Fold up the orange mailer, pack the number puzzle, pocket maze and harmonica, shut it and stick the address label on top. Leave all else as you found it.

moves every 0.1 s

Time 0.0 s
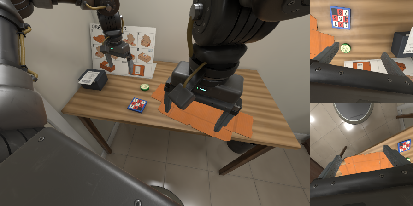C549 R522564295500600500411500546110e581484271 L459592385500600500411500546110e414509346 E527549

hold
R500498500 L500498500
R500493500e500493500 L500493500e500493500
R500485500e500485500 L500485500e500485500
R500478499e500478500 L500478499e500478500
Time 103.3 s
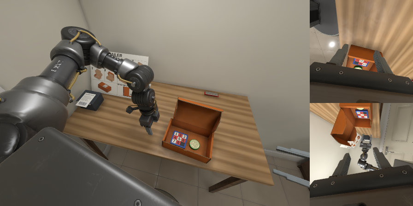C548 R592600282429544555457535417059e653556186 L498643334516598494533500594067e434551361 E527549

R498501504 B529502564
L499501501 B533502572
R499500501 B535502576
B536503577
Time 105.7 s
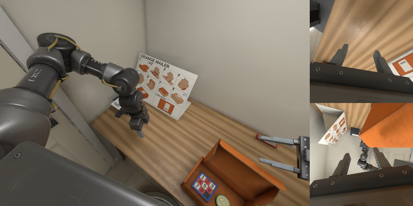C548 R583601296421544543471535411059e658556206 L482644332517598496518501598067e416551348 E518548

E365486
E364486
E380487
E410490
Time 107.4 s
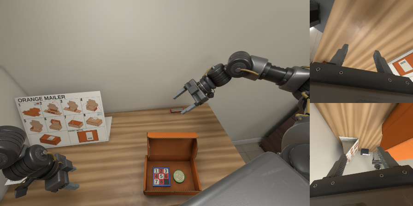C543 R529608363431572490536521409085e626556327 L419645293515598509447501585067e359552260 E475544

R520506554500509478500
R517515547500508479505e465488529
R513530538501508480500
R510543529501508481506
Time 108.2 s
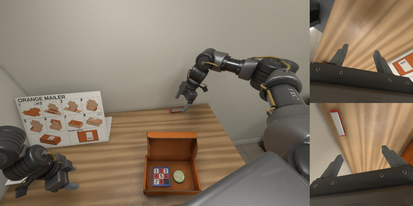C543 R538635388473596499523505403105e600557346 L419645293515598509447501585067e359552260 E475544

R507546517501507483500e461506518
R507544517501507483504e458507516
R506542517501506484500e456512514
R506539515500506486500
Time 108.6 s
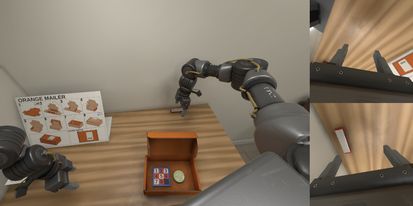C543 R541652395494600500515501401109e585560352 L419645293515598509447501585067e359552260 E475544

R504525510501504491500
R502510505
R501501501501500499500
hold
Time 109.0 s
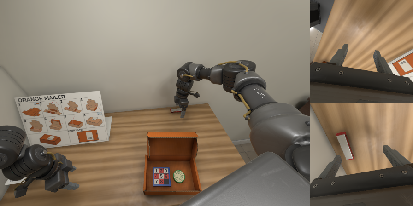C543 R542656397500600501513501401109e578563353 L419645293515598509447501585067e359552260 E475544

hold
R501510506
R502519512
R502525511
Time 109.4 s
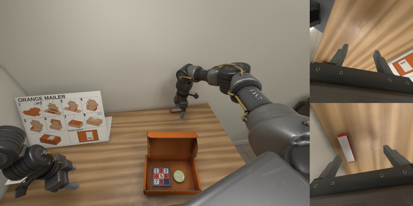C543 R542661399500600501513501401109e575565354 L419645293515598509447501585067e359552260 E475544

R500522507
R500521503
R500518501
R500515500
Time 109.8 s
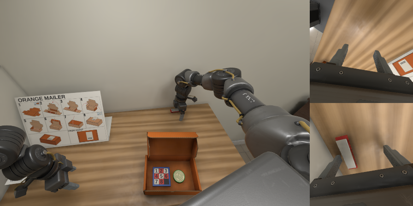C543 R542668400500600501513501401109e570571354 L419645293515598509447501585067e359552260 E475544

R500511500
R500507500
hold
hold
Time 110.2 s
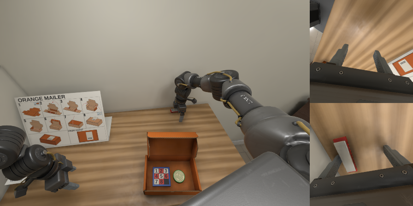C543 R542671400500600501513501401109e569573353 L419645293515598509447501585067e359552260 E475544

R500499499500500500460
R500499500500500500460
R500500500500500500460
R500500500500500500460
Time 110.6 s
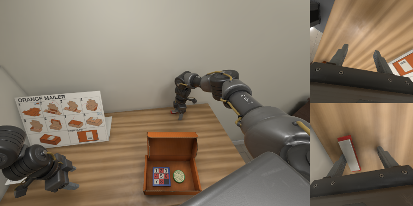C543 R542671400500600501513501401072e569573353 L419645293515598509447501585067e359552260 E475544

R500500499500500500460
R500499500500500500460
R500499500500500500465
hold
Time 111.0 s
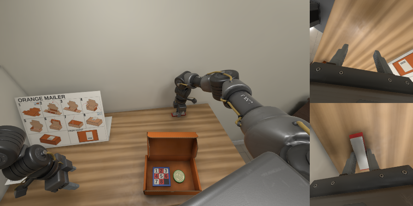C543 R542671400500600501513501401027e569573353 L419645293515598509447501585067e359552260 E475544

hold
R500500500
R500497500
R500483500
R500467500
R500456500
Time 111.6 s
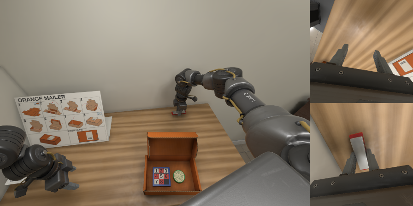C543 R542665400500600501513501401027e572569353 L419645292515598509447501585067e359552260 E475544

R501458499
R500471500
hold
hold
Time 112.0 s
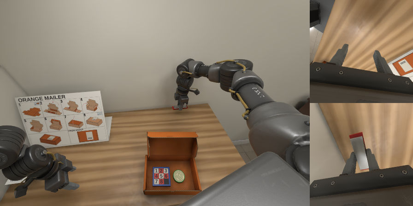C543 R542653401500600501513501401027e575563354 L419645293515598509447501585067e359552260 E475544

hold
hold
hold
hold
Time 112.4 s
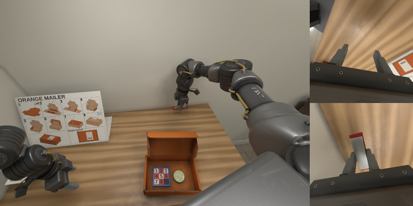C543 R542654401500600501513501401027e575563354 L419645293515598509447501585067e359552260 E475544

R501500500
hold
hold
hold
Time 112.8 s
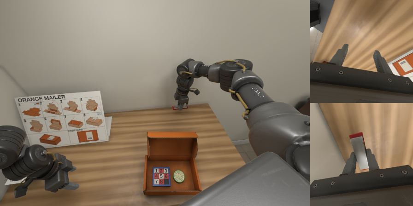C543 R543654401500600501513501401027e575563354 L419645293515598509447501585067e359552260 E475544

B499500499
B494500490
B485500473
R503499499 L502499499 B475501455
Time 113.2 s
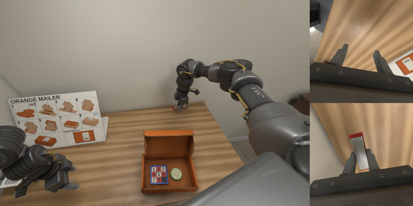C543 R543654400501600500513500401027e574563355 L419646292516598508447501585067e360552257 E475544

B468502442
R505498497 L504497498 B465502436
R502499498 B464502437
B469501447
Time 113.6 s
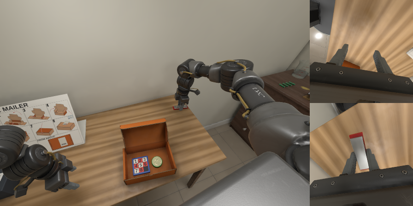C543 R543654400500600501513501401027e571563357 L419645293515599509447501585067e357552259 E475544

R497499500 B477501460
R496499501 B488500479
hold
R496502503 L498502501
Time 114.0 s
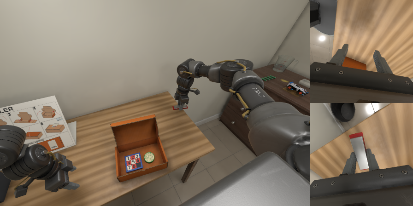C543 R543654401500600501513501401027e575563354 L419645293515598509447501585067e359552260 E475544

hold
hold
hold
hold
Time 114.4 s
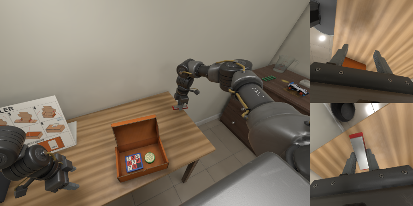C543 R543654401500600501513501401027e575563354 L419645293515598509447501585067e359552260 E475544

hold
R499500500
hold
hold
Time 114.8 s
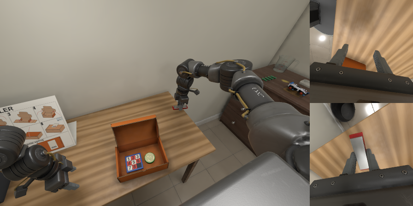C543 R543654400500600501513501401027e575563354 L419645292515598509447501585067e359552260 E475544

R504497477500499500500e524496495
R508497454500498500500e543489490
R511496439500497500500
R510495438499497501500
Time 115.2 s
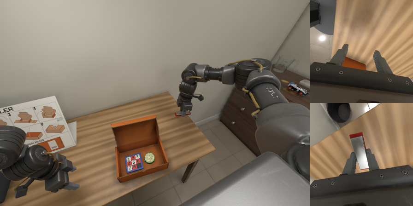C543 R545653384500600502516502401027e588560351 L419646293515598509447501585067e359553260 E475544

R508496440499497500500
R504496442499497500500
R500496443499497500500e518496492
R496496444499497500500e508491497
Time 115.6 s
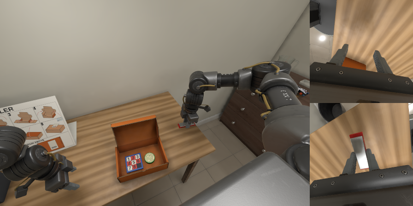C543 R547652364500600501519501402027e599560346 L419646292515598509447501585067e359553260 E475544

R488495447499497500500e498492502
R480495450499497500500e485492508
R474496453e472492513
R472497455499498500500e466494515
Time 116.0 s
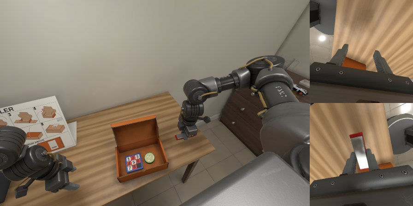C543 R538650342500600501523501403027e595556348 L419645292515598509447501585067e359552260 E475544

R470496457499497500500e457493516
R470496459500497500500e449494515
R470496460500497500500e444496513
R469497461e441500510
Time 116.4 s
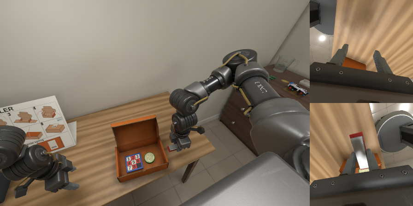C543 R528648328500600501526501403027e576554354 L419645293515598509447501585067e359552260 E475544

R466498469499498500500
R462500476e437492503
R459501482e438490500
R458501487e443493497
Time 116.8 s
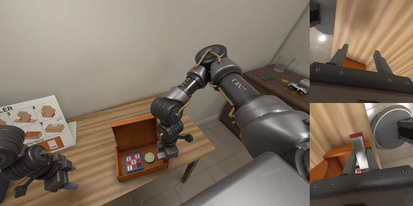C543 R512648317500600501528501404027e551552356 L419644292515598509447501585067e359552260 E475544

R457501490500500500500e453500495
R457501492
R458501495
R459501497
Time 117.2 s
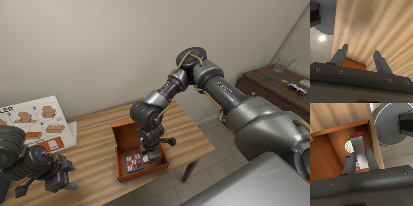C543 R495649314500600500528500404027e534553353 L419645292515598509447501585067e359552260 E475544

R459500499
R460500500
R464502500
R468506501
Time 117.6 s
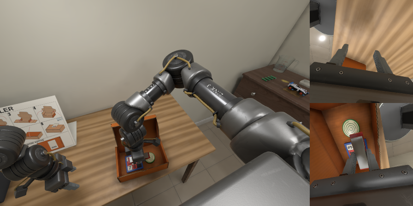C543 R480649314500600500528500404027e522553350 L419645292515598509447501585067e359552260 E475544

R478515504
R487524506
R495531506
R498532504
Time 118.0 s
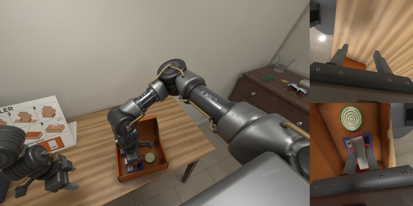C543 R475659316500600500528500404027e518560347 L419645292515598509447501585067e359552260 E475544

R500527502
R500520500
R500512499
R501508500500500500512
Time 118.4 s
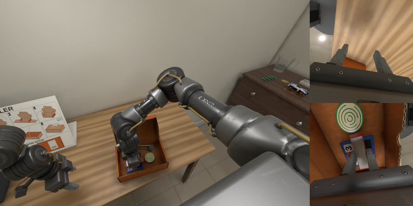C543 R475667316500600501528501404027e518567346 L419645292515598509447501585067e359552260 E475544

hold
R501502500
hold
hold
hold
